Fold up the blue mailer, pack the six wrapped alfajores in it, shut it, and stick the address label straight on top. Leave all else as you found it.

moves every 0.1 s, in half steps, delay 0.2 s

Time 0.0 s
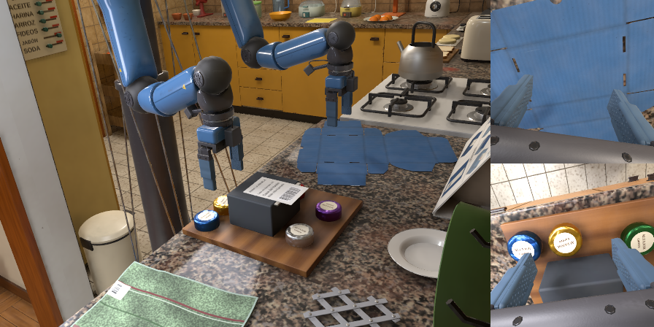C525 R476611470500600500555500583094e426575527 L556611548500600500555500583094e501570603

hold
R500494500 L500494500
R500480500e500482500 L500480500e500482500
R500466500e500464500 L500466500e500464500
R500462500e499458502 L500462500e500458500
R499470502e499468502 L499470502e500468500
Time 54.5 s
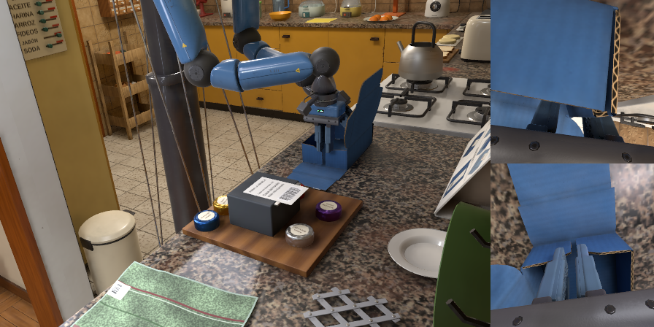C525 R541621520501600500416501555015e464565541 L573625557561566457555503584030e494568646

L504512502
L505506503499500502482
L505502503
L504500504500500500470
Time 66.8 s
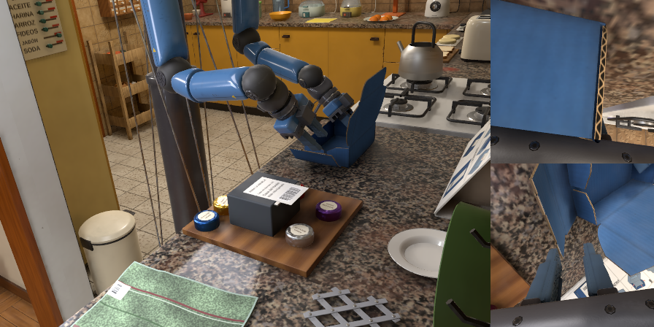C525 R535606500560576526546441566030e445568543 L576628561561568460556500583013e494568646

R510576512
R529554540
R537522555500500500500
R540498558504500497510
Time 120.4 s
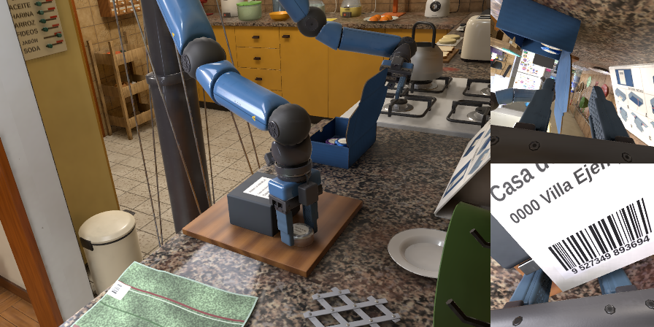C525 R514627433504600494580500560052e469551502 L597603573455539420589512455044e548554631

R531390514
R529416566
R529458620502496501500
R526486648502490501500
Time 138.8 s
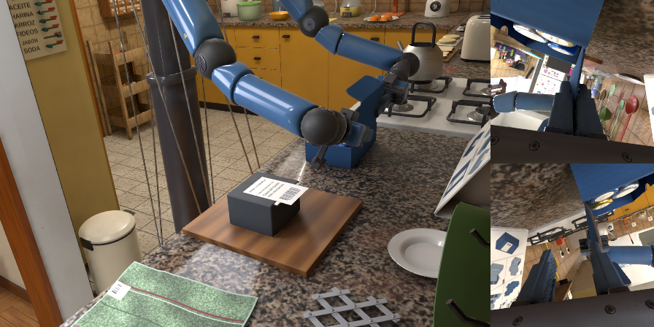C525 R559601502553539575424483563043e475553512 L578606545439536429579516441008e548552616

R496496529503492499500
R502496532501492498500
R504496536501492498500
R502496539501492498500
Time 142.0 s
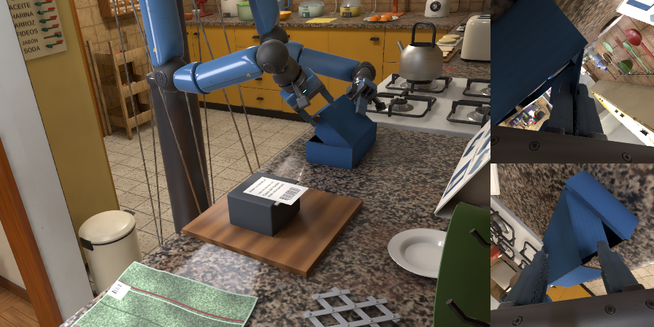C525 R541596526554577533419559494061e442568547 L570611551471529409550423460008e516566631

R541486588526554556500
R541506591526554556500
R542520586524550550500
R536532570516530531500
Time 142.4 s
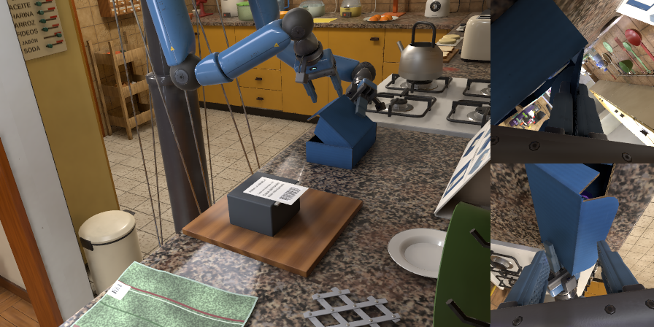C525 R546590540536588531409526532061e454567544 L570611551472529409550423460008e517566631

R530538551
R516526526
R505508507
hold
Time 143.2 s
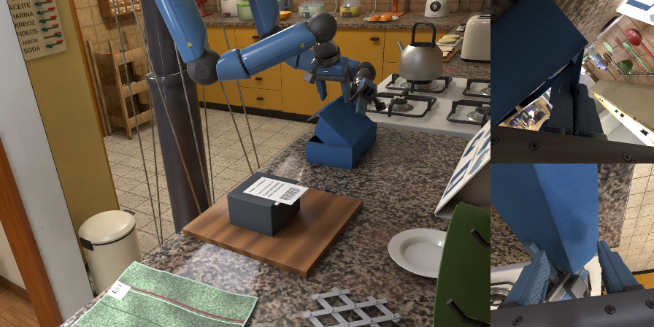C525 R555598557522591534416500554061e465565545 L570611551471529409550423460008e517566631

R505524503479500467500
R503514499474500458500 L501500503
R501506498481500470500 L507494522
L517486542
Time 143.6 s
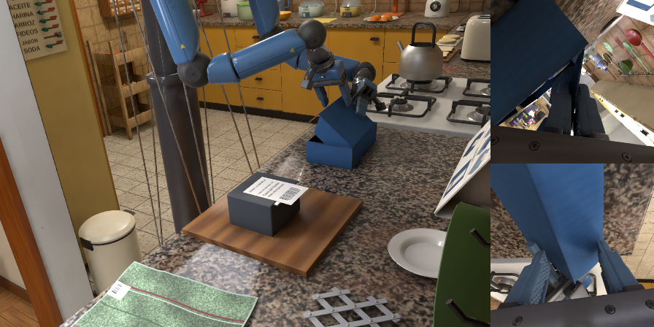C525 R556602558538589524418521553058e458566547 L570611551471529409550423460018e516566631

L533484546504498504500
L547486535512496511500
L553496502532492525500
L551510470553488538497
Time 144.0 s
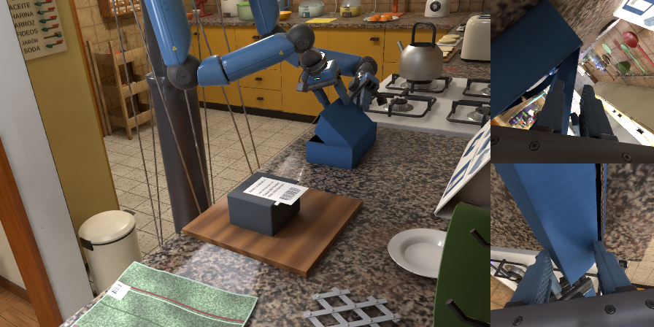C525 R556603558546587519420531552052e451568548 L573609558472530409551424460022e517566633

L548516455561486542500
L541518454561484542500
L521522450561484544500
L498526447559486543500
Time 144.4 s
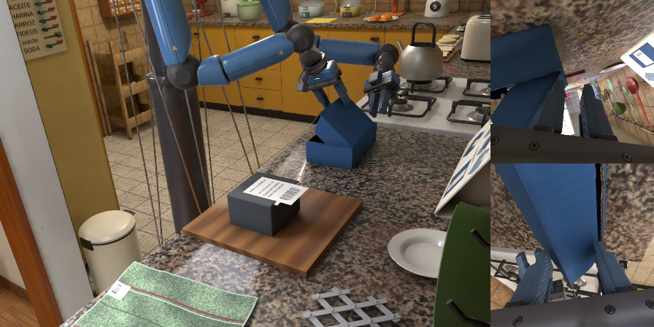C525 R556603558546587519420531552052e451568548 L586611553467554423573462443022e530563627

L481528445550488534500
R500502500499500497494 L473526451536492523500
R503504499491500487500 L475516474519496512500
R503508499482500473490 L480504499
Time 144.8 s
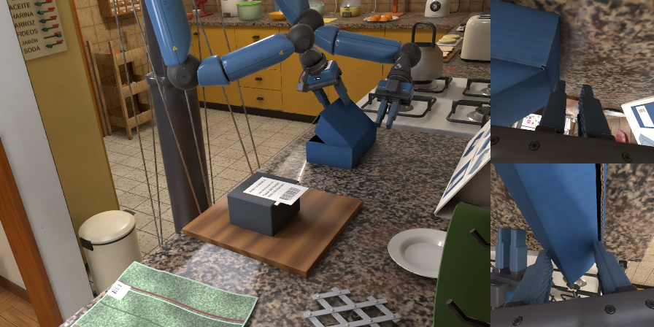C525 R556603558546587519420531552052e451568548 L585616543456569442583505444019e543554614

R500512500480500472500
R499514502485500477497
R499518502488500480500
R496522503488500483500
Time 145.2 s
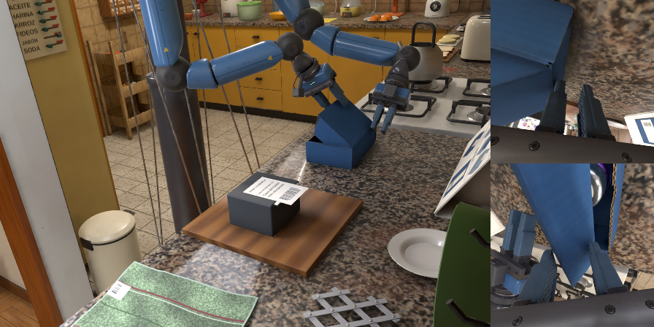C525 R557604557559580510426548548042e443568548 L581618540454571448583514446019e543553611

R496524503492500489500
R497522501499500497497
R497518501504500504500
R495516502508500511500
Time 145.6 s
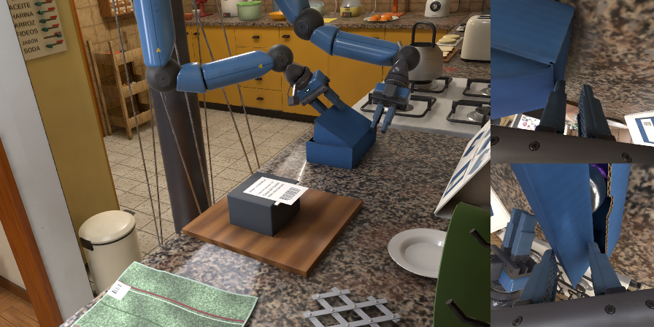C525 R556609558568573504433561543038e436568547 L581618540454571447583514446019e543553611

R487516509506500510500 L500500500
R480518512
R480524512
R484530510
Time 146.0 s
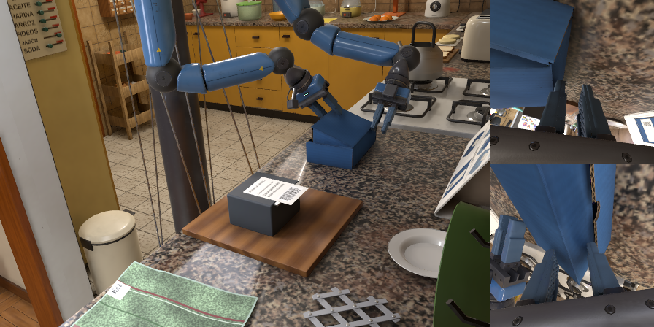C525 R554612560565576507430556545037e437568547 L581618540454571447583514446019e543553611

R487536507
R491546504
R494548504501500507503
R496548503
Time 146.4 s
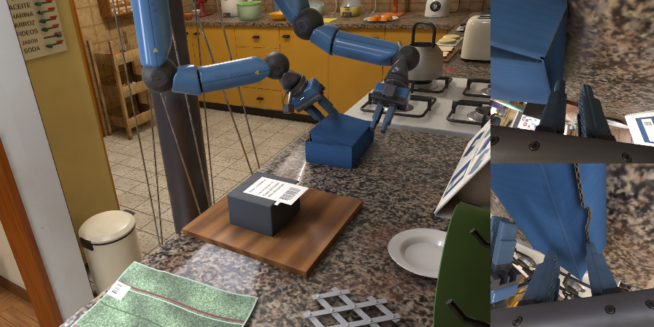C525 R552615561567574506432557545034e434568547 L581618540454571447583514446019e543553611

L514504494
R500546500501500507500 L524500492
R500536500 L533482506
R496520500 L538462526
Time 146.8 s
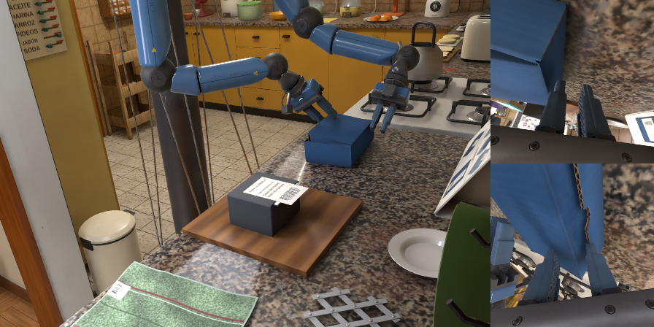C525 R551615561567574506432557545035e434568547 L581618539454571447583513446019e544552610

R474494498 L543446540
R457468496 L539444542
R466464496 L520462526
L503484508500500500500
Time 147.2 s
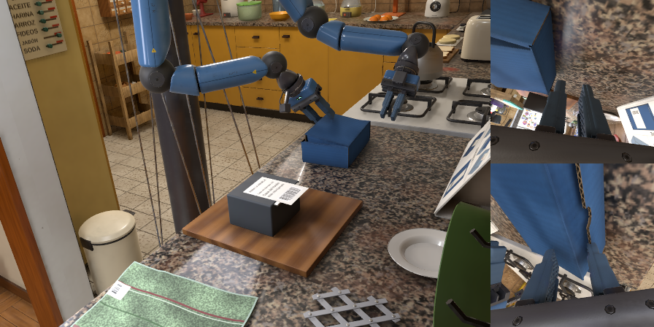C525 R548614561564577507430555545038e432568546 L590609546454571447583514446019e546552613

hold
hold
hold
hold
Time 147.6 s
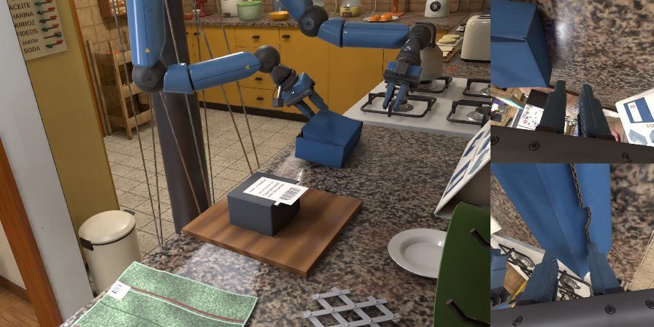C525 R544610561564576507430555545038e428567546 L591605548454571447583514446019e548551614

hold
hold
hold
R495504502502500501500
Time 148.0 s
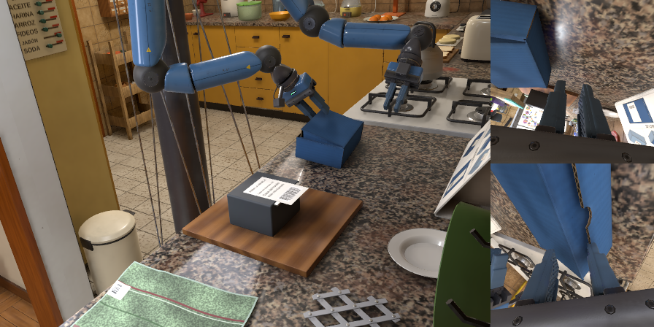C525 R545610561564577507430555545038e428567546 L592606548454571447583514446019e548551614

R494514504503500504500
R494518504504500509500
R496516504508500515500
R499512502511500522500
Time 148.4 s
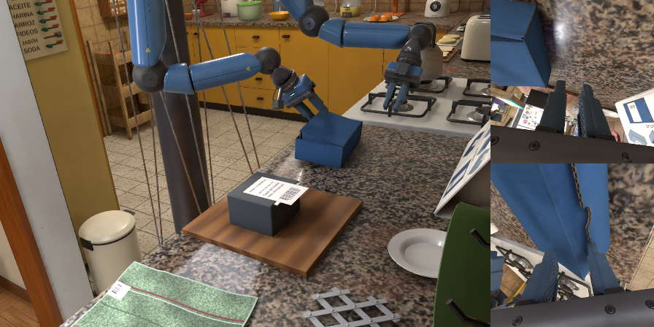C525 R544612561562578508429553546038e428567546 L591606548454571447583514446019e548551614

R501508498514500525500
R501508498514500530500
R503508499515500532500
R504506497518502531500
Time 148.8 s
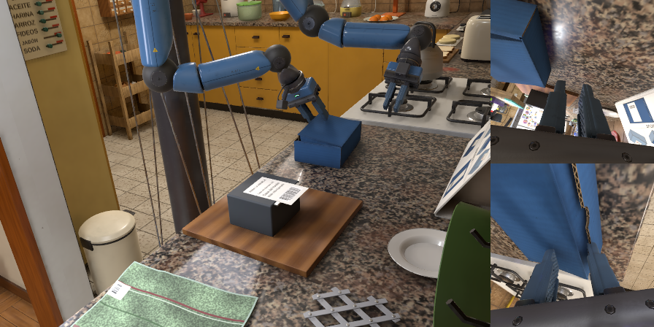C525 R544615561549586515421536550038e434568547 L591606548454571447583514446019e548551614

R501506498516502531500
R501506498513500527500
R501504498511500522500
R500504500511500519500
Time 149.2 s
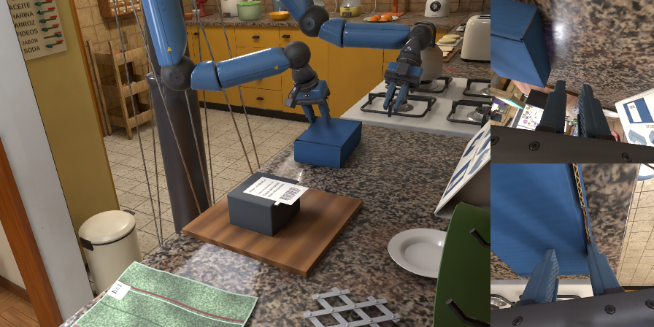C525 R545616561528592526416511553037e447568548 L591606548454571447583514446019e548551614

R500504500509500518500
R501502498507500517500
R501502498508500515500 L500500500
hold
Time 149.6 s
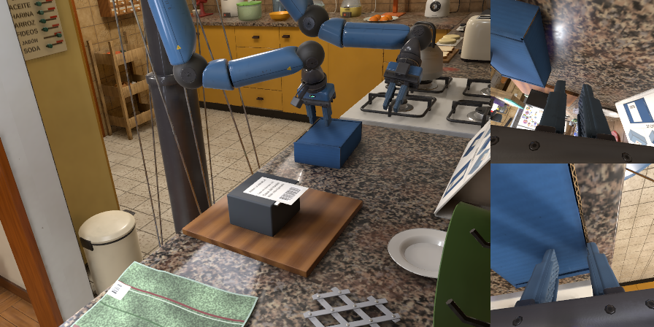C525 R545617561515593533415495553037e455567547 L591606548454571447583514446019e548551614

R500502500501500503500
hold
hold
R500492500
R500480500
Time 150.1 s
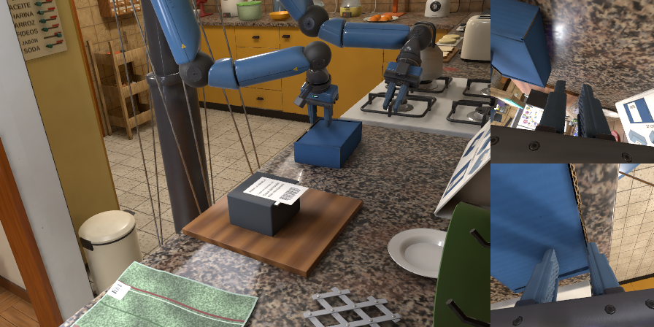C525 R545617561510593536416489553037e459566546 L591606548454571447583514446019e548551614

R500462500
R499450493498502499493
R495458457488512501500
R488476418477524502500 L497498501499504497481
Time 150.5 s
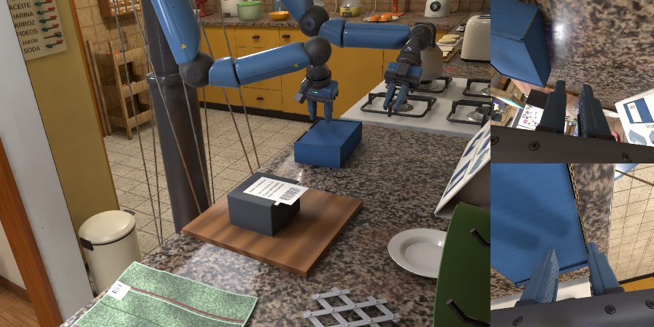C525 R545612561510593536416489553038e460566546 L591606548454571447583514446019e548551614

R485484392461536502500 L485496503494522481500
R484484382447548502500 L471492508488542467500
R481480378441554501500 L463490511487552460500
R478478379438554502500 L463490511485554459500
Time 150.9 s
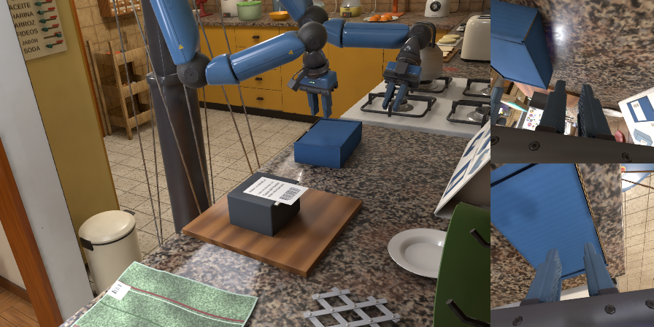C525 R543605545514598517426498567031e458567545 L590605548454573449580508440019e546552614

R478482379438554502500 L465490511485554459500
R478486379440554503500 L468490511487554460500
R477490378440556503500 L469490509487554460500
R476494380438556502500 L470490507486554461500
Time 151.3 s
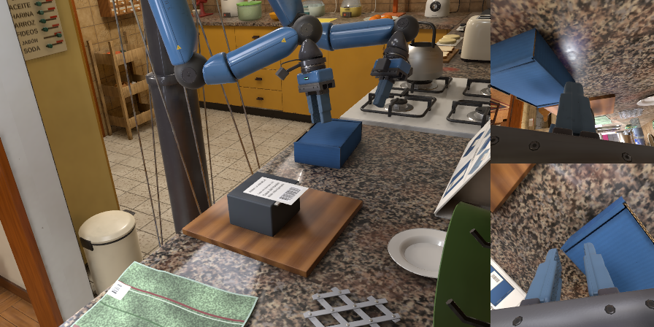C525 R539601519509595469458532585031e456567546 L582603550460582458548479415000e537558616

R474500384438554502500 L469490509486554461500
R472502387438552502500 L467490508485554459500
R473504394441552501500 L470490507484552461500
R474506401445550501500 L470488505487548464500
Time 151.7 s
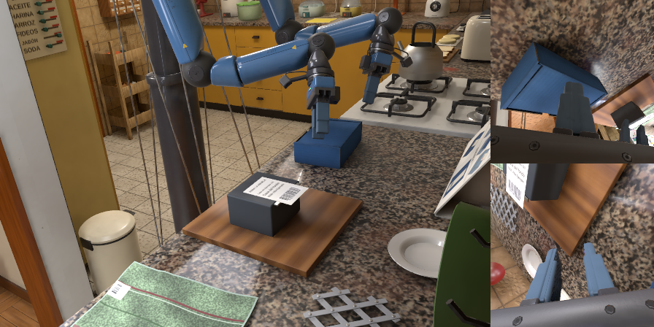C525 R534600496490575435488564576031e463565544 L576601552469588463507463407000e528562619

R476508414454540502500 L470490505490534475500
R481510427463532502500 L470490505496518487500
R481510436468528502500 L472490506498508495500
R478516442479518501500 L479492505499506497500
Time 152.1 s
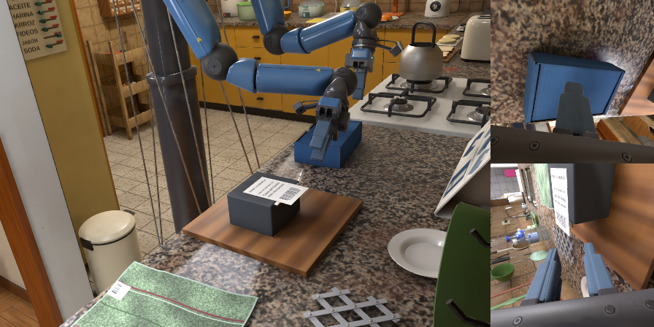C525 R527602471457541419512591540031e477560538 L569598554482591463459459418000e518565623

R475530447491506500500
R481528463 L497498501
R490512484
hold
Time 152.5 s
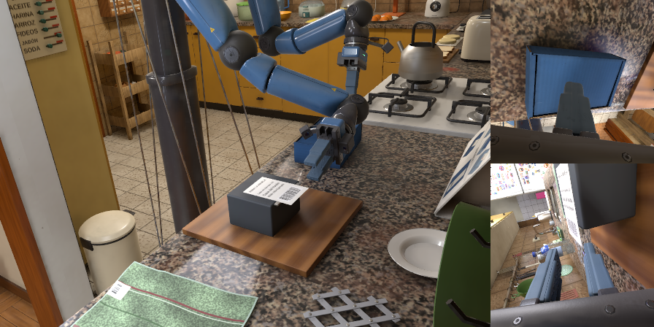C525 R523606458446527421515596522031e489552529 L565597555483591463454460421000e515566625

hold
hold
L500500500
hold
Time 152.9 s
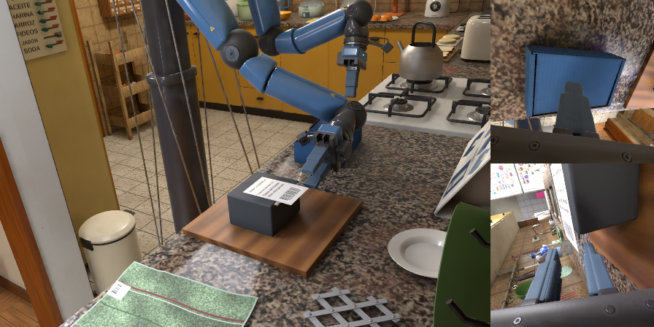C525 R522607456446527420515596522031e489552528 L565597555483591463454460421000e515566625

L498500499
hold
hold
R498500499
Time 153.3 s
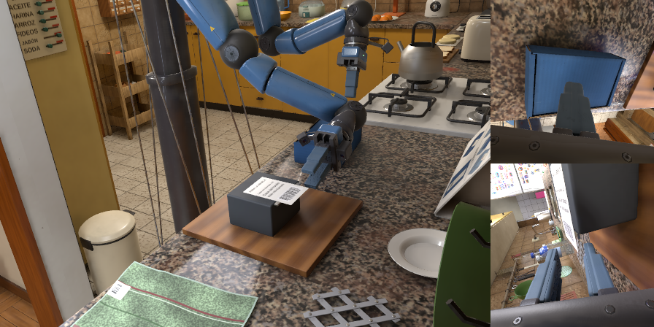C525 R522608456446527420515596522031e489552528 L565597555483591463454460421000e515566625

R488506483
R478512469
R475512465
R478510469
R488506483
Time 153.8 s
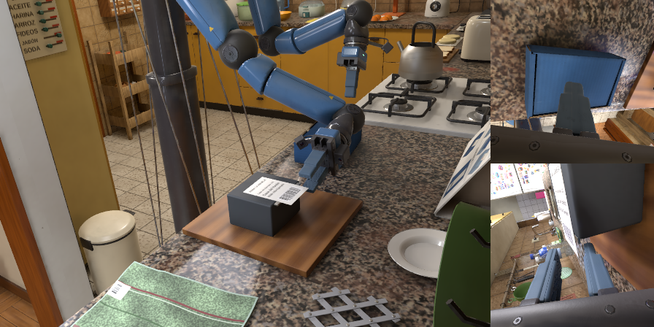C525 R520609453446527421515596522031e488552526 L564597555483591463454459421000e515566625

hold
hold
R500500500500500500470
hold
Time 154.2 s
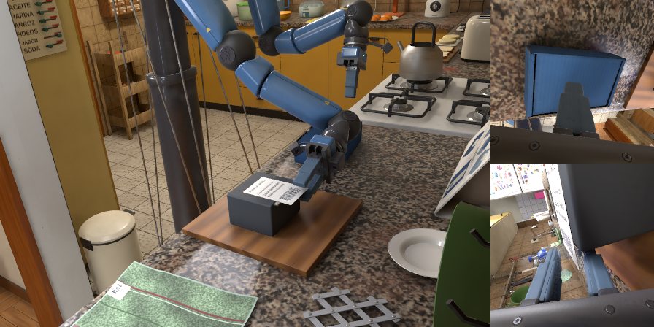C525 R516610448446527420515596522031e487552525 L564597555483591463454460421000e515566625

hold
R500498500
hold
hold
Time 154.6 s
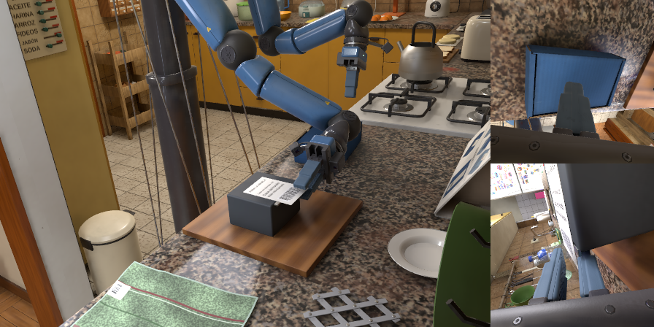C525 R516611448446527420515596522019e488551524 L564597555483591463454459421000e515566625

hold
R500492500
R500482500
R502466501
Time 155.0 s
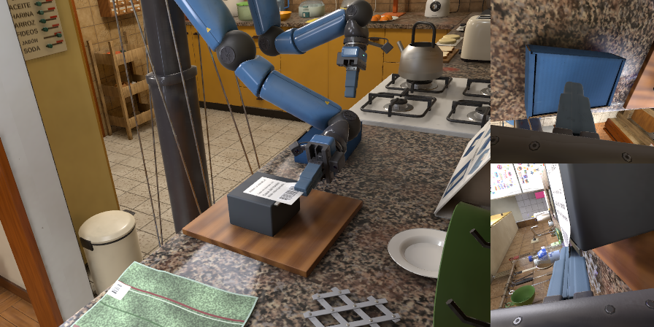C525 R516610448446527420515596522000e487552524 L564597555483591463454460421000e515566625

R504452497
R504442497
R506436496500502500500
R504458497
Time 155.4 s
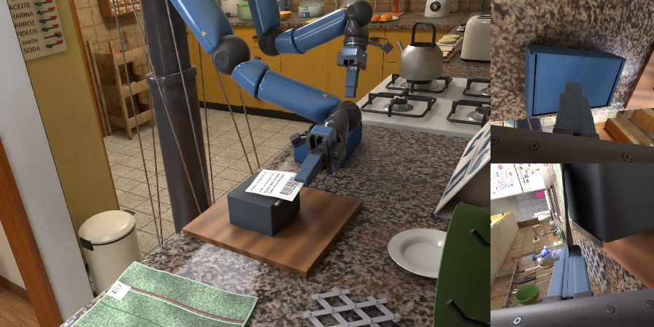C525 R517604448446528420515596523000e483555527 L564597555483591463454460421000e515566625

hold
hold
hold
R500498500
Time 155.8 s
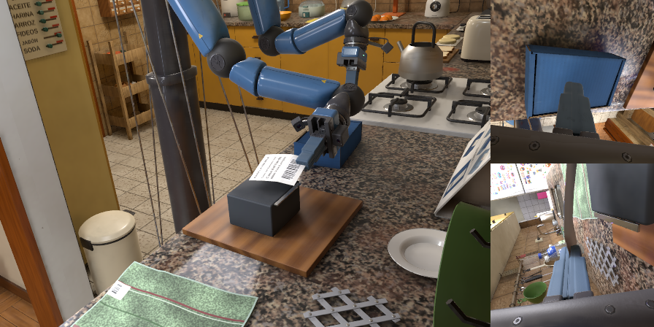C525 R518595447445528421516596523000e481556528 L564597555483591463454460421000e515566625

hold
R504496504496488494500
R511488514490468484500
R513480522488454476500
